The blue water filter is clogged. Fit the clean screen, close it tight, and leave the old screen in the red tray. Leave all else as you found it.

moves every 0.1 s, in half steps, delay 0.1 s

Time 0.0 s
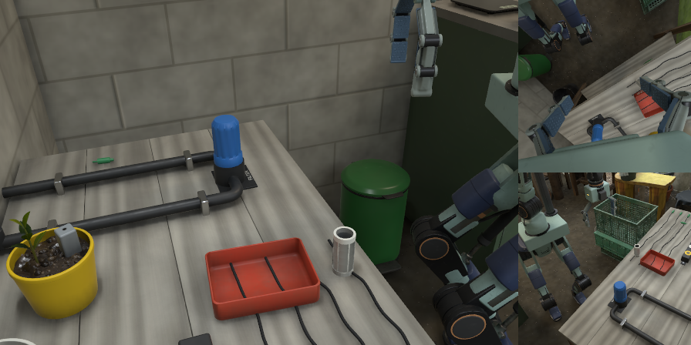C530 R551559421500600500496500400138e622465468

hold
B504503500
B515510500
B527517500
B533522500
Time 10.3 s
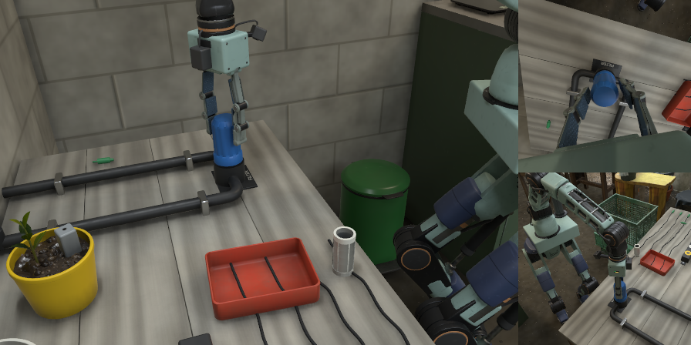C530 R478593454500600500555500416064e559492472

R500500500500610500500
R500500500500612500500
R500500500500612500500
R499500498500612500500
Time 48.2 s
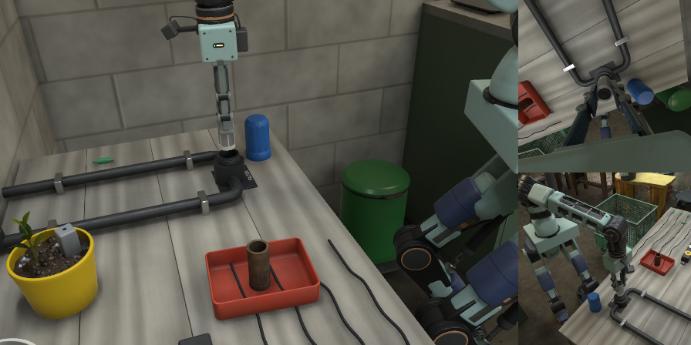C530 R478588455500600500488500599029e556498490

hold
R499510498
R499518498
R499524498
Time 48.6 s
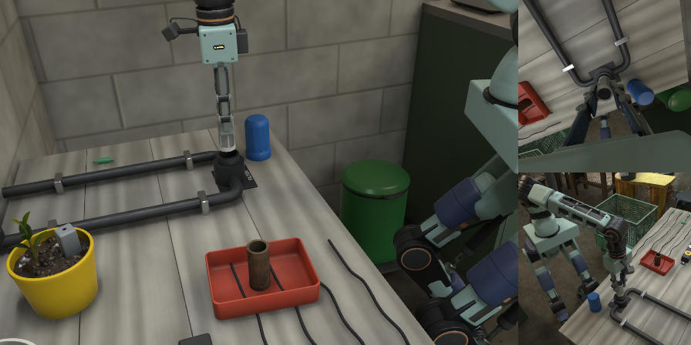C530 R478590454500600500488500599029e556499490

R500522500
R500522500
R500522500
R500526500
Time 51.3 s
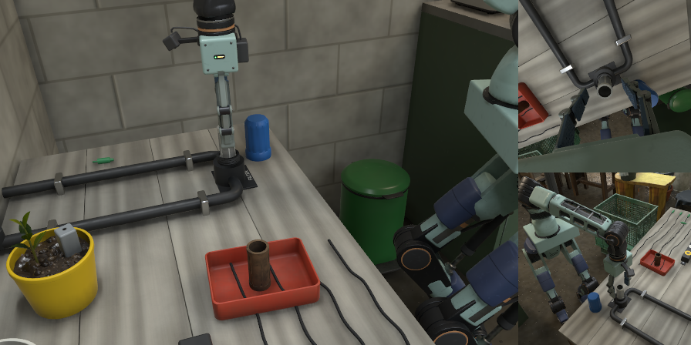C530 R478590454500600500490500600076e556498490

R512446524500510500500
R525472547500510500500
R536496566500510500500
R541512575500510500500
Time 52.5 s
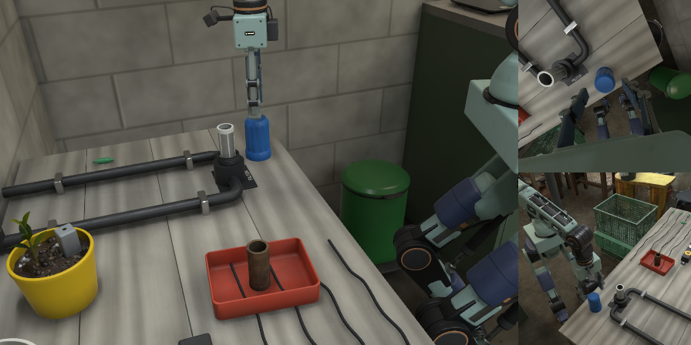C530 R492591480500600500505500600076e571489503

hold
R499500498
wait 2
R500524500
R500546500
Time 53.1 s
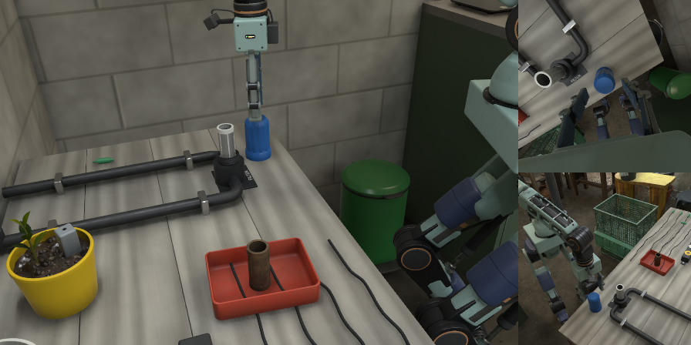C530 R492592480500600500505500600076e570490503

R500556500
R501552502
R500540500
R500526500
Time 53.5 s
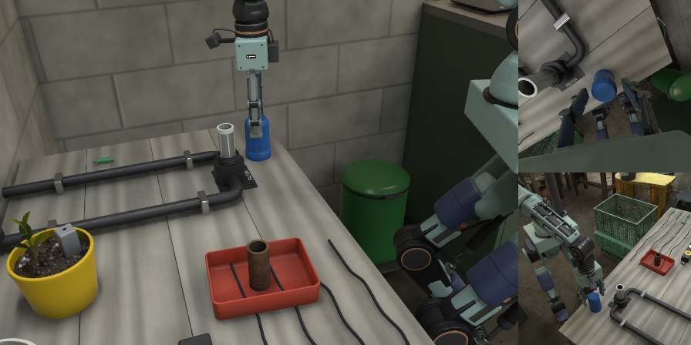C530 R492604480500600500505500600076e567494504

R500512500
R500504500
hold
hold
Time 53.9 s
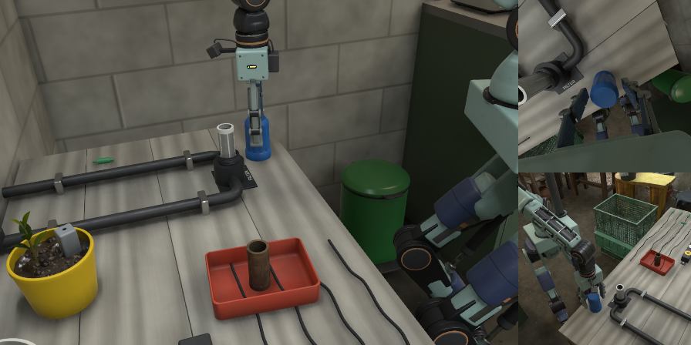C530 R492606480500600500505500600076e566494504

R500500500500500500460
R500500500500500500460
R500500500500500500460
R500500500500500500460
R500500500500500500460
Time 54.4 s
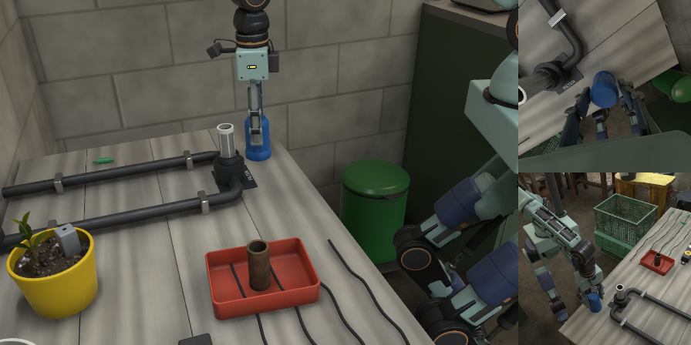C530 R492606480500600500505500600055e566494504

R500500500500500500490
R500496500500500500490
R500476500500498500490
R500450500500494500500e517484502
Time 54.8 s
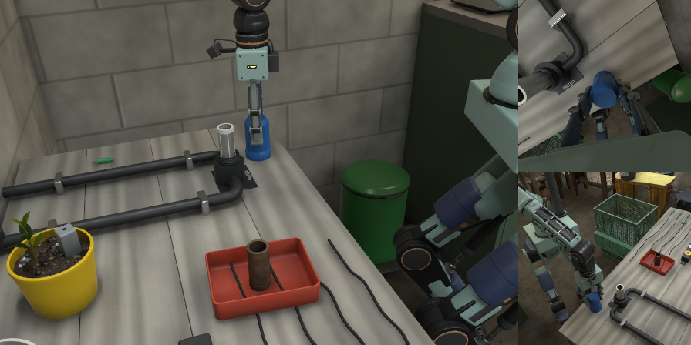C530 R492605480500600500504500600052e567493504

R500422500500492500500e526476500
R497404497500490500500e526472494
R493398485502490499500
R487408472502490499500
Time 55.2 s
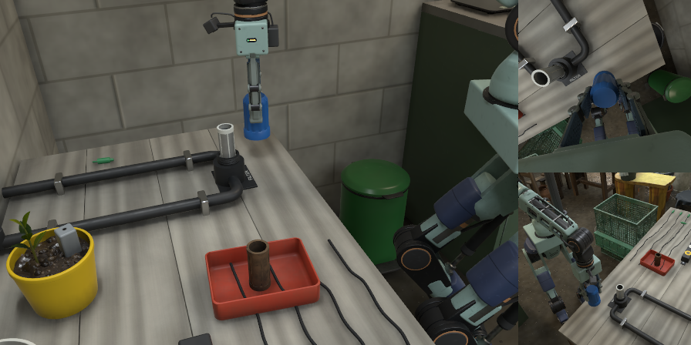C530 R492587480499600500498500600052e572488503

R474432452500490500500
R465456435500490500500
R462478428500490500500
R461490431500492500500
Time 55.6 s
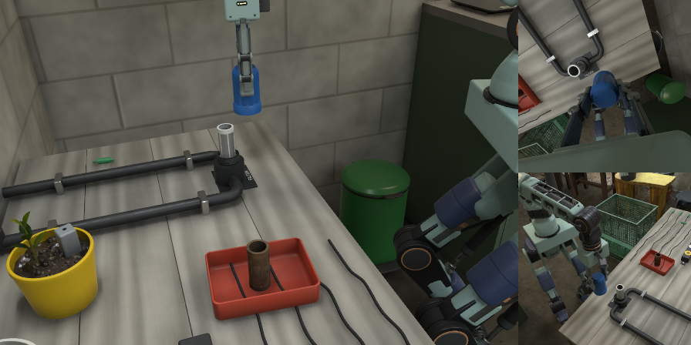C530 R486574468500600500491500600052e567489495

R468494441
R474494452
R482494466
R487496477
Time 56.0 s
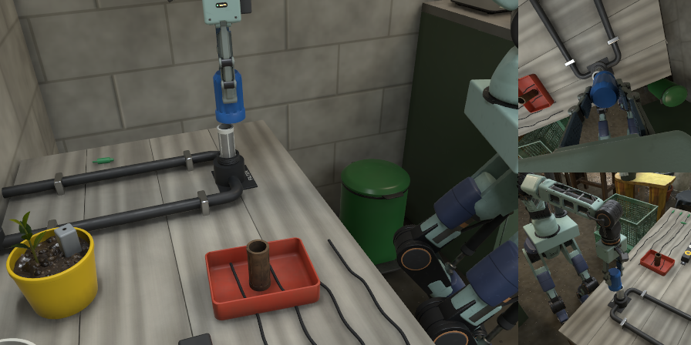C530 R479573456500600500488500599052e560494489

R494500489
hold
hold
hold
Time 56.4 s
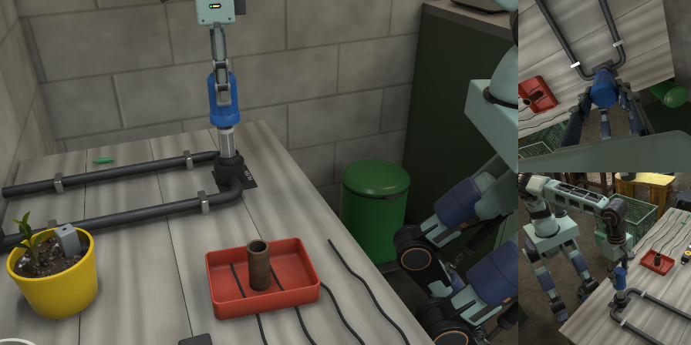C530 R478573454500600500488500599052e559494488

R500524500
R499550498
R497564500
R500562500
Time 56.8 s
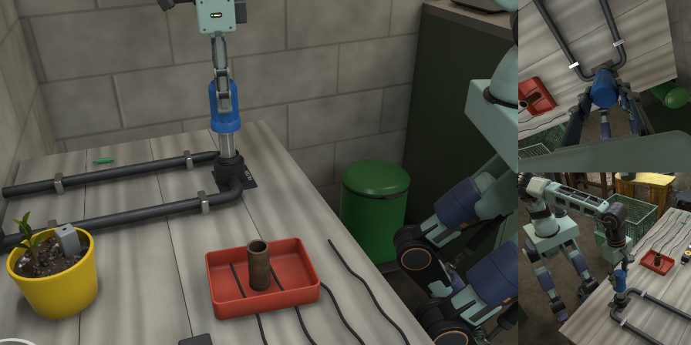C530 R478580454500600500488500599052e557496489

R500548500
R500532500
R500522500
R500518500
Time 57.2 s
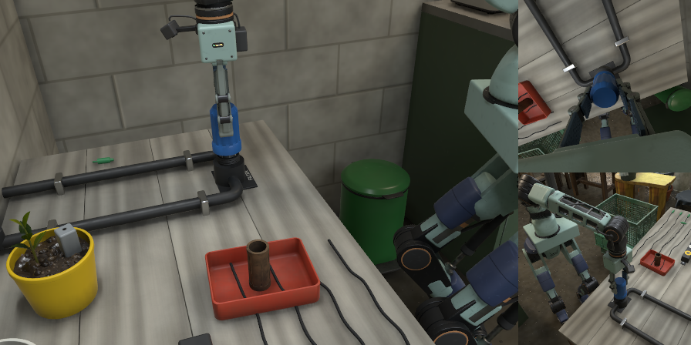C530 R478589454500600500488500599052e556498489

R500516500
R500514500
R500508500
R500504500
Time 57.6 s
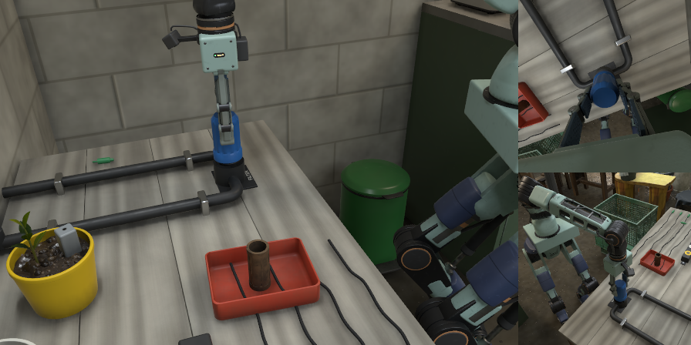C530 R478592454500600500488500599052e555500490

hold
hold
R500504500500528500500
R500504500500560500500
R500504500500586500500
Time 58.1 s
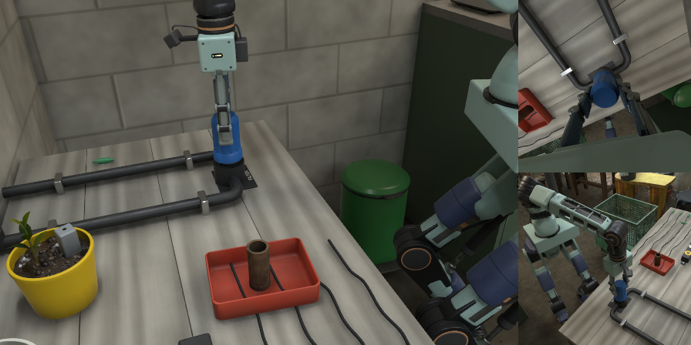C530 R478592454500600500509500600052e556499488

R500504500500604500500e503490482
R500504500500612500500
R500504500500612500500
R500504500500614500500
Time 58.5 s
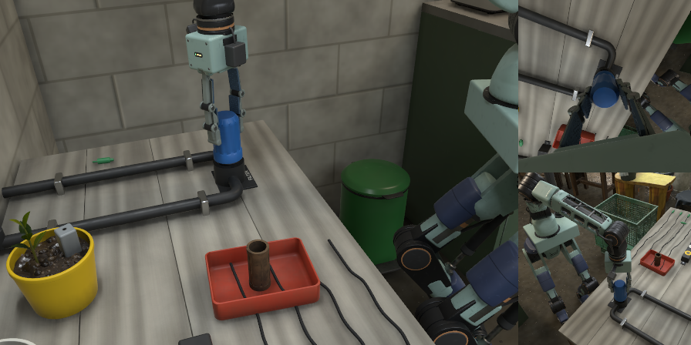C530 R478592454500600500577500563052e557496484

R500504500500612500500
R500504500502612499500
R500504500502614499500
R500504500502612499500
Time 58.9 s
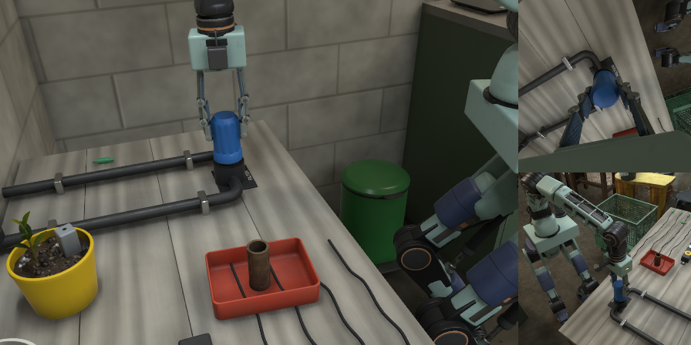C530 R478593454500600499599500486052e558493478

R500504500502614499500
R500504500502614499500
R500504500502614499500
R502502499502612499500
